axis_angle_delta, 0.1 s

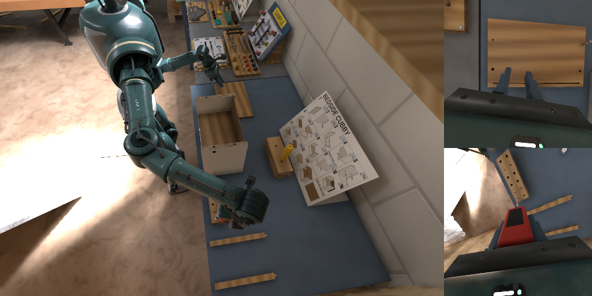R 190 -720 1058, -16 22 -96, 88 -41 -24, 42. L 442 29 904, 44 -17 -88, -37 -93 0, 30. Base. Camera 110 -866 1712, 19 50 -85, 94 -34 1

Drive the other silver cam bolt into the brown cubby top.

right position: -0.1 0.2 -1.0; gripper: 2.0
left position: 0.0 0.0 0.0
base: 0.0 0.0 0.0
